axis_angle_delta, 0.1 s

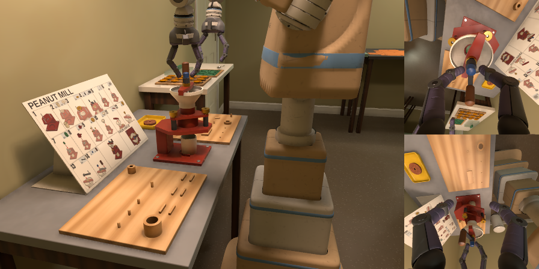R 329 -227 312, 3 18 -98, -98 18 0, 69, tips 0 -43 145, 0 43 145. L 361 15 296, 5 -14 -99, 93 37 -1, 26, tips 0 22 146, 0 -21 146. Base. Camera 64 969 478, 23 -90 -37, -97 -24 -2

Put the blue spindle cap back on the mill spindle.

right position: 0.0 0.0 0.0; gripper: 6.9; thumb: 0.0 0.0 -0.1; index: 0.0 0.0 0.0
left position: 0.0 0.0 0.9; gripper: 2.6; thumb: 0.0 -0.1 0.0; index: 0.0 0.0 0.0
base: 0.0 0.0 0.0
